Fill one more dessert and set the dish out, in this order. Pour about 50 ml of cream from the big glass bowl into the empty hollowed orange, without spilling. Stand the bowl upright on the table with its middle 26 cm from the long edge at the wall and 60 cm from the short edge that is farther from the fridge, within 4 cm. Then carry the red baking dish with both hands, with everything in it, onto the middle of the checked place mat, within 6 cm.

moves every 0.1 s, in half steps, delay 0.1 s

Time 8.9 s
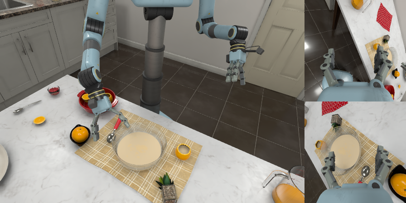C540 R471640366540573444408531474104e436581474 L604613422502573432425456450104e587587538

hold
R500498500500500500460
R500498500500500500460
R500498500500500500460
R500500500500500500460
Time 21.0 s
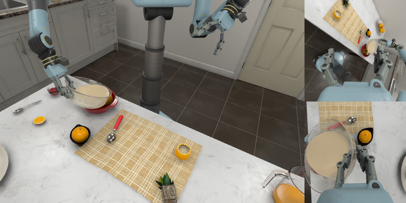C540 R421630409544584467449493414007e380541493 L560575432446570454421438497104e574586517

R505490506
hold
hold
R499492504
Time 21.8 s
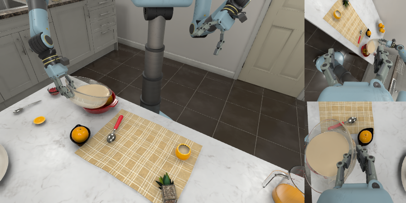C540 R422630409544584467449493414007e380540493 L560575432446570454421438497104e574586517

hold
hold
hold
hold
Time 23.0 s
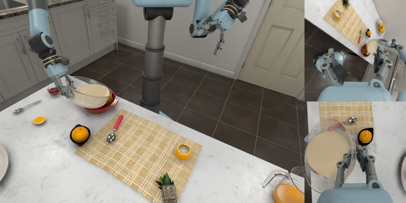C540 R422630409544584467449492414007e380540493 L560575432446570454421438497104e574586517

R502490504
R504490505506500499500
hold
R502490504505500496500
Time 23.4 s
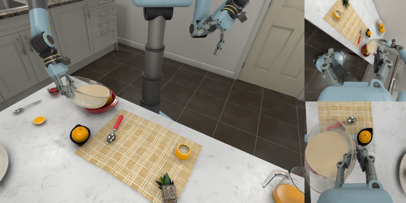C540 R422629409542584466450490414007e379539494 L560575432446570454421438497104e574586517

R502492504
R502492504505500496500
hold
hold
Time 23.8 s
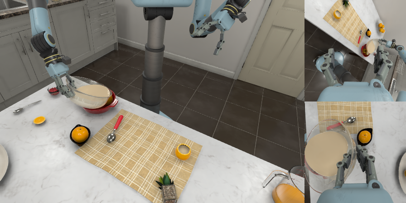C540 R422629409542584465450489414007e379539494 L560575432446570454421438497104e574586517

hold
hold
hold
hold
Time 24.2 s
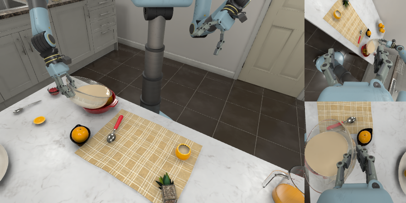C540 R422629409542584465450489414007e379539494 L560575432446570454421438497104e574586517

hold
hold
R502490504505500496500
R504490505
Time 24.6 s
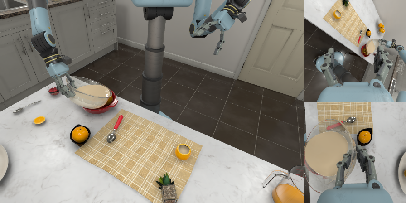C540 R422629409542584465450489414007e379539494 L560575432446570454421438497104e574586517

hold
R505492506508500496500
hold
R505492506
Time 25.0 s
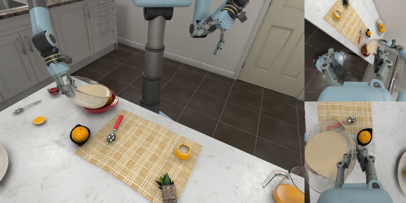C540 R423629410541584464450488414007e379538494 L560575432446570454421438497104e574586517

R505492506
R505492506
hold
R504490505
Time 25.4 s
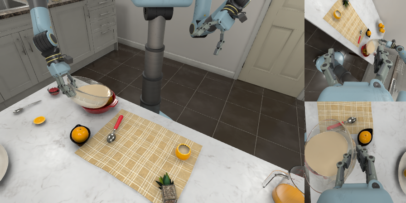C540 R423629410541584464450488414007e379538494 L560575432446570454421438497104e574586517

hold
hold
R502492504
hold
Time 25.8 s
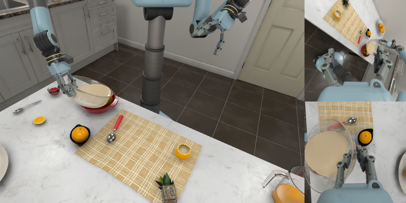C540 R424628410541584464450488414007e379538494 L560575432446570454421438497104e574586517

hold
hold
hold
hold
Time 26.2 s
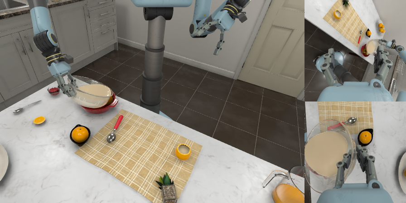C540 R424628410541584464450488414007e379538494 L560575432446570454421438497104e574586517

hold
R502492504505500496500
hold
hold
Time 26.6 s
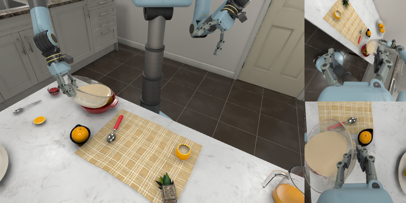C540 R424628410541584464450488414007e379538494 L560575432446570454421438497104e574586517

hold
hold
hold
hold
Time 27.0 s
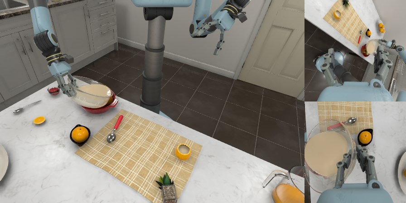C540 R424628410541584464450487414007e378538494 L560575432446570454421438497104e574586517

hold
R502490504
R504490505
R505490506
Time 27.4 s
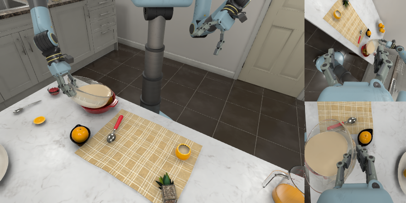C540 R424628410541584464450487414007e378537494 L560575432446570454421438497104e574586517

R505490506
R503488507
R503488507
R505490506
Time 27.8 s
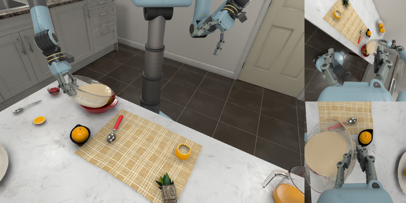C540 R424628411541584464450487414007e378536494 L560575432446570454421438497104e574586517

R505490506
R505488506
hold
hold
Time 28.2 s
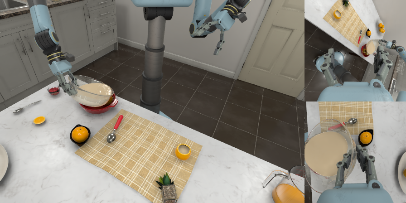C540 R425627411541584464450487414007e377535493 L560575432446570454421438497104e574586517

hold
hold
hold
R502492504507502497500
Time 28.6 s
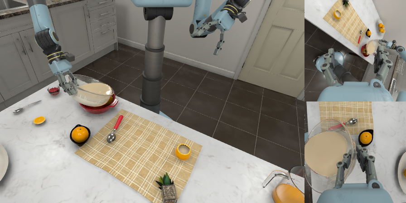C540 R425627411541584464450487414007e377535493 L560575432446570454421438497104e574586517

hold
hold
hold
hold
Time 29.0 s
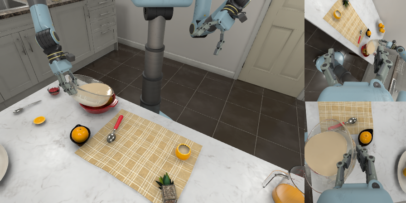C540 R425627411540584464449487415007e377534493 L560575432446570454421438497104e574586517

hold
hold
hold
hold
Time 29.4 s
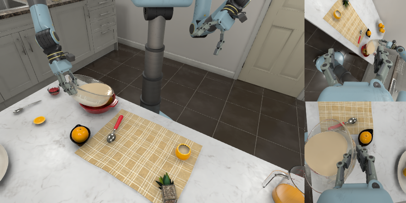C540 R425627411540584464449487415007e377534493 L560575432446570454421438497104e574586517

hold
hold
R502490504505500496500
R502492504
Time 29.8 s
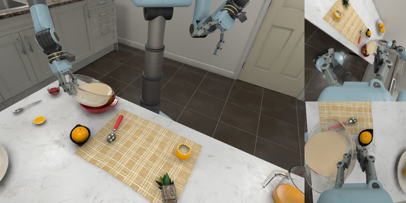C540 R425627411540584464449487415007e377534493 L560575432446570454421438497104e574586517

hold
R502494504
R500494503
R499496502
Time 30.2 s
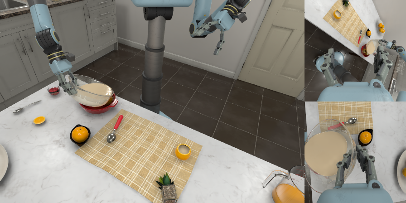C540 R424627411540584463450486415007e377534493 L560575432446570454421438497104e574586517

hold
R499494502
R500494503
R500494503
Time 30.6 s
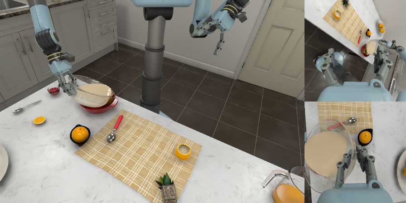C540 R424628411540584463450486415007e377535494 L560575432446570454421438497104e574586517

hold
hold
hold
hold
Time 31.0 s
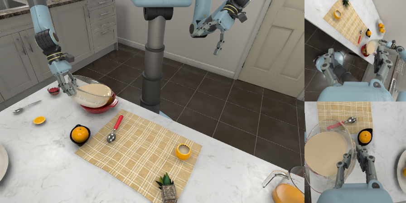C540 R424628411540584463450486415007e378535494 L560575432446570454421438497104e574586517

hold
hold
hold
hold
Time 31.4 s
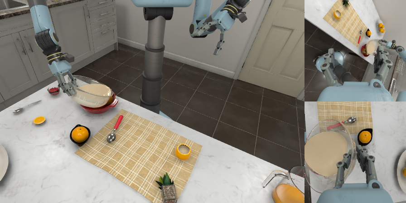C540 R424628411540584463450486415007e378535494 L560575432446570454421438497104e574586517

hold
hold
hold
hold
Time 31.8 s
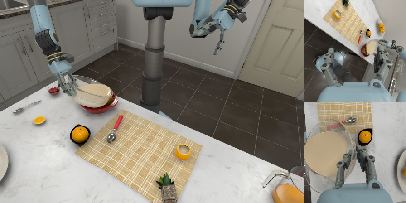C540 R424628411540584463450486415007e378535494 L560575432446570454421438497104e574586517

hold
hold
R502490504505500496500
R504490505
